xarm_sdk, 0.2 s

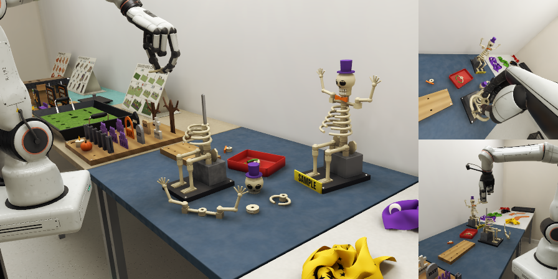R 463 193 384, -1 -1 -100, 86 -51 0, 14, tips 21 49 176, 34 85 178, 9 83 177, -14 61 79, -31 59 72. Camera 414 -1126 542, 13 94 -30, 98 -16 -7
arm.set_servo_cartesian([463.0, 193.0, 383.5, -179.9, 0.6, 59.5])
arm.set_gripper_position(86)
arm.move_thumb(21.5, 48.6, 176.0)
arm.move_index(34.0, 84.8, 177.8)
arm.move_middle(8.6, 82.6, 177.4)
arm.move_ring(-14.1, 61.4, 79.5)
arm.move_little(-31.2, 59.5, 72.1)

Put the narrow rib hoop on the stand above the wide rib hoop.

arm.set_servo_cartesian([476.1, 180.7, 405.1, -180.3, 0.4, 68.6])
arm.set_gripper_position(3)
arm.move_thumb(22.5, 63.9, 171.5)
arm.move_index(32.1, 76.9, 175.3)
arm.move_middle(8.4, 75.7, 174.5)
arm.move_ring(-14.2, 61.8, 79.1)
arm.move_little(-30.4, 59.0, 72.4)
